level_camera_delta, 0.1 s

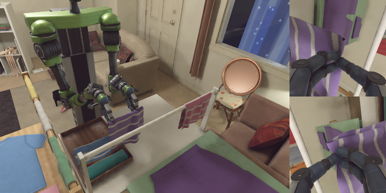R -142 683 701, 48 54 -69, -22 84 50, 0, tips 0 -5 143, 12 6 145, -12 7 145. L -14 682 797, 48 54 -69, 38 -84 -39, 0, tips 0 6 142, 12 -6 144, -12 -6 144. Base. Camera 1004, 3 59 80, 100 -5 0

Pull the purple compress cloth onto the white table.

R500500500t500515492i500487494m500487494 L500500500t500488494i500510495m500510495
